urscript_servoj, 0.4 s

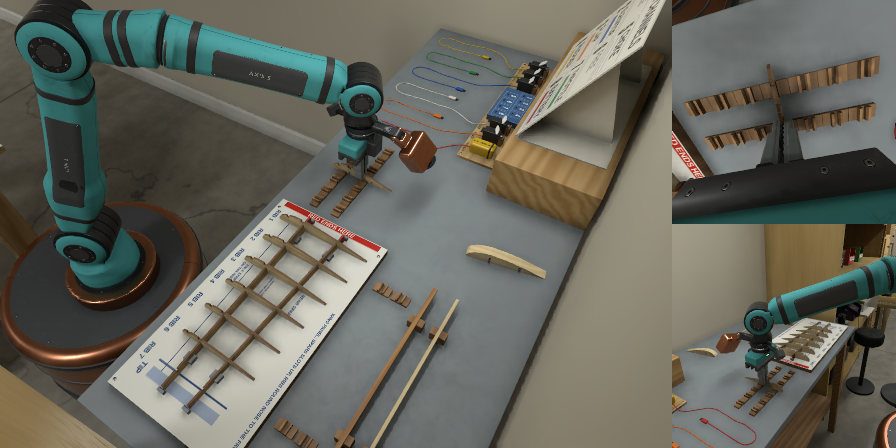R joints -14 15 93 0 72 33, 772 180 27, 0 0 -100, 32 95 0, 3. Camera 953 -601 823, -19 60 -77, 97 26 -4
servoj([-0.2490, 0.2601, 1.6288, -0.0026, 1.2526, 0.5788])
rq_move(248)

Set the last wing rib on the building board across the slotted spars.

servoj([-0.2468, 0.2520, 1.6097, -0.0023, 1.2797, 0.5761])
rq_move(255)
